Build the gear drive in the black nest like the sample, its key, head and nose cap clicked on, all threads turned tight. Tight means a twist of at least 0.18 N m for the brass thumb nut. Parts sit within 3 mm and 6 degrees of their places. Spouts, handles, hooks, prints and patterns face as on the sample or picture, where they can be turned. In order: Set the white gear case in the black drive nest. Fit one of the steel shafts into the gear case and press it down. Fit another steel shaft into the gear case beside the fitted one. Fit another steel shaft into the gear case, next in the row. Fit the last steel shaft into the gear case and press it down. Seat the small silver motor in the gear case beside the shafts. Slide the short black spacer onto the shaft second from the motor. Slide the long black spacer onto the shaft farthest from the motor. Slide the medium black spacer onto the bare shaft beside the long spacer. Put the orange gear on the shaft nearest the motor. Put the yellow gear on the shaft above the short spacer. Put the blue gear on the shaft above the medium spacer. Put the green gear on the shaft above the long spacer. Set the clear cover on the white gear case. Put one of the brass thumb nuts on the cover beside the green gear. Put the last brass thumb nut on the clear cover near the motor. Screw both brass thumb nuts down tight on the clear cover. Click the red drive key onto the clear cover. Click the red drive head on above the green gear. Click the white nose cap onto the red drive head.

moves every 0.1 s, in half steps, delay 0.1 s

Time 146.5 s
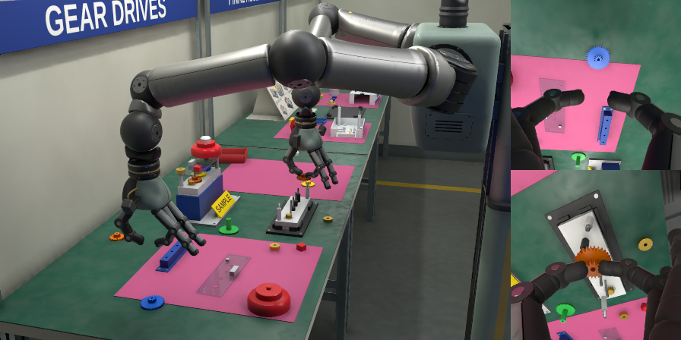C518 R533632631501600501582500443009t500483629i523581644m500510630r477583643e552530692 L448624513499600500404499527023t500521629i523397629m500481630r477399631e521532505

R462504418
R471522435i500499501r500496502
R484536465
R495534486
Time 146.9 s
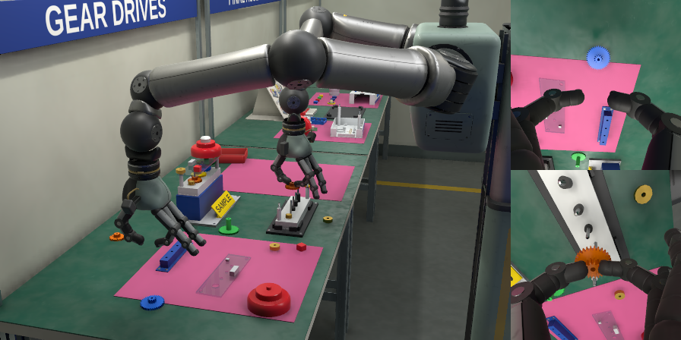C518 R525635615501600501582500443009t500483629i523579645m500510630r477579644e546535678 L448624513499600501404499527023t500521629i523397629m500481630r477399631e521532505

R500516498
hold
R504498502
hold
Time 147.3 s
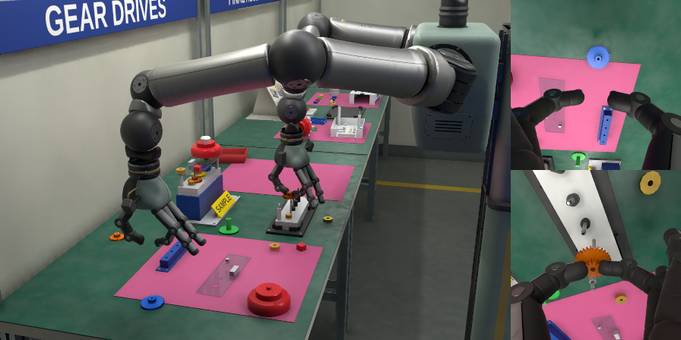C518 R524638614500600500582500443009t500483629i523578645m500510630r477578645e546536677 L448624513499600500404499527023t500521629i523397629m500481630r477399631e521532505

hold
hold
R502498504
hold
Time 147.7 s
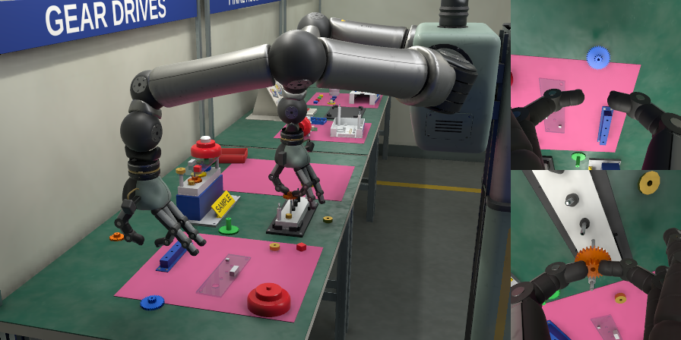C518 R524638614500600500582500443009t500483629i523578645m500510630r477578645e546536678 L448624513499600501404499527023t500521629i523397629m500481630r477399631e521532505

hold
hold
R504504502
R506508500500500498500
R506510500
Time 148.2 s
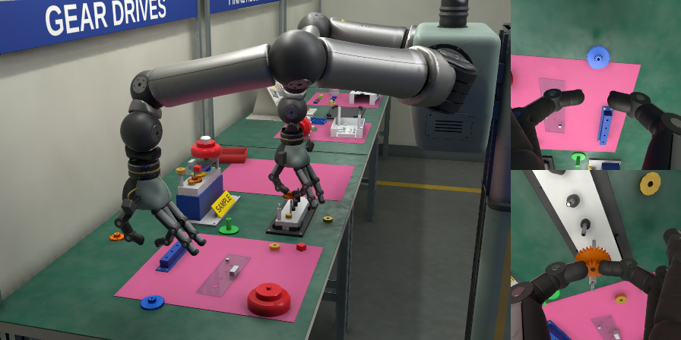C518 R525639615501600500582500443009t500483629i523578645m500510630r477578645e546537678 L448624513499600501404499527023t500521629i523397629m500481630r477399631e521532505

R502508502
R502508502
R502506502
hold
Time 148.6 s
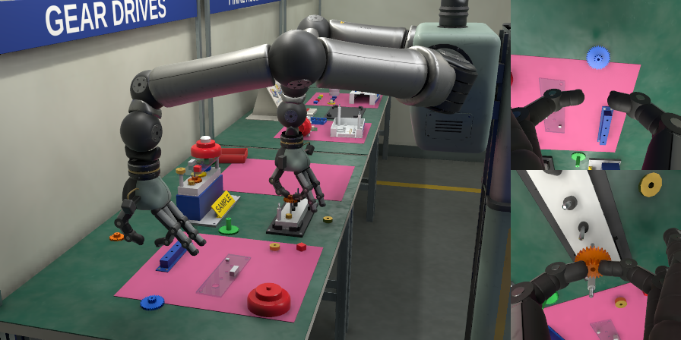C518 R525641615501600500582499443009t500483629i523578645m500510630r477578645e545538677 L448624513499600501404499527023t500521629i523397629m500481630r477399631e521532505

hold
hold
R502508502e500500498
R502518502
